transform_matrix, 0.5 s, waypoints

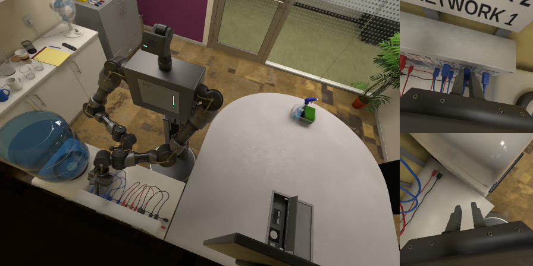R 368 -200 895, 42 -20 -89, -62 -77 -12, 23. L 604 -152 1057, 60 0 -80, -1 -100 0, 13. Base. Camera 702 331 2128, -52 -8 -85, -33 94 11
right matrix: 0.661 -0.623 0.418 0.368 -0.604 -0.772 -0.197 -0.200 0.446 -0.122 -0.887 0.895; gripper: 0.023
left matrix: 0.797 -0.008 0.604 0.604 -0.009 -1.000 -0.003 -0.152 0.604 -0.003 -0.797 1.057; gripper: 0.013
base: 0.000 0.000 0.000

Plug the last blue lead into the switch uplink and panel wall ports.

right matrix: 0.662 -0.624 0.416 0.370 -0.604 -0.772 -0.197 -0.200 0.444 -0.121 -0.888 0.894
left matrix: 0.786 -0.006 0.618 0.606 -0.004 -1.000 -0.005 -0.151 0.618 0.001 -0.786 1.057; gripper: 0.000
